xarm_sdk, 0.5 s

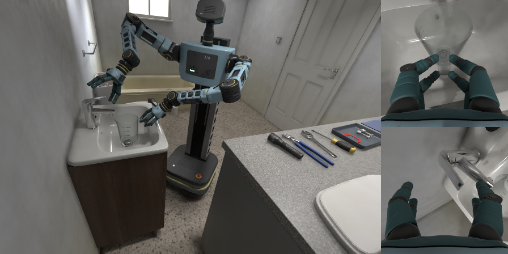R 597 -303 327, 74 -20 -64, -62 17 -77, 112, tips 19 -66 131, 19 66 131, -19 66 131, -19 -66 131. L 460 -174 144, 43 -62 -65, -83 -56 -1, 16, tips 19 15 131, 19 -17 131, -19 -17 131, -19 15 131. Camera 1171 380 695, -79 -30 -54, -41 90 11
right.set_servo_cartesian([596.7, -303.1, 326.7, -130.1, 0.1, -105.0])
right.set_gripper_position(850)
right.move_thumb(18.6, -65.9, 131.1)
right.move_index(18.6, 65.8, 131.2)
right.move_middle(-18.6, 65.7, 131.2)
right.move_ring(-18.6, -65.7, 131.2)
left.set_servo_cartesian([460.5, -174.3, 144.0, -178.7, -49.2, -56.8])
left.set_gripper_position(121)
left.move_thumb(18.6, 15.1, 130.9)
left.move_index(18.6, -17.0, 131.0)
left.move_middle(-18.6, -16.6, 130.9)
left.move_ring(-18.6, 15.5, 130.6)

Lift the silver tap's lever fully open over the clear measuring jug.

right.set_servo_cartesian([628.8, -308.7, 312.4, -130.0, 0.1, -105.0])
right.move_thumb(18.6, -65.8, 131.2)
right.move_index(18.6, 65.7, 131.2)
left.set_servo_cartesian([484.1, -195.8, 116.8, -178.8, -49.7, -56.4])
left.set_gripper_position(7)
left.move_thumb(18.6, 0.1, 124.9)
left.move_index(18.6, 8.0, 119.0)
left.move_middle(-18.6, 7.2, 119.6)
left.move_ring(-18.6, -7.5, 119.1)
